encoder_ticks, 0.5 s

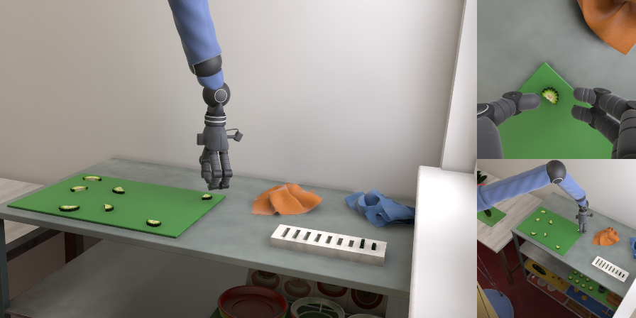R joints 22 113 -87 89 -27 22 -90, 160 -1012 50, 0 1 -100, -99 17 0, 46, tips 0 -35 158, 15 33 160, -15 33 160. Torso joints 863. Base. Camera -1106 -301 515, 82 -51 -26, -52 -85 5
2303,3337,1061,3064,1736,2302,1024,46,0,-35,158,15,33,160,-15,33,160,863,0,0,2048

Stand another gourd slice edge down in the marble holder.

2301,3325,1069,3064,1734,2286,1029,45,0,-34,158,15,33,160,-15,34,160,863,0,0,2048
